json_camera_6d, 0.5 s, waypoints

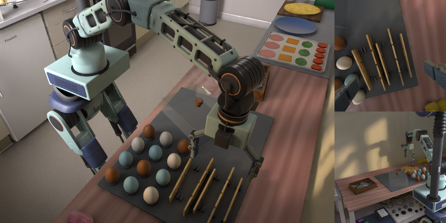R 138 144 691, -1 74 67, 87 34 -37, 138. Base. Camera 720, 0 -74 -67
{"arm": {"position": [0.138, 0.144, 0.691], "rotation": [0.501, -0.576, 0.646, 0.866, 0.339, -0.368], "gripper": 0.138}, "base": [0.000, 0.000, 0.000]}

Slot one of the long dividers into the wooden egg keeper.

{"arm": {"position": [0.144, 0.176, 0.705], "rotation": [0.506, -0.575, 0.643, 0.863, 0.344, -0.371], "gripper": 0.064}, "base": [0.000, 0.000, 0.000]}
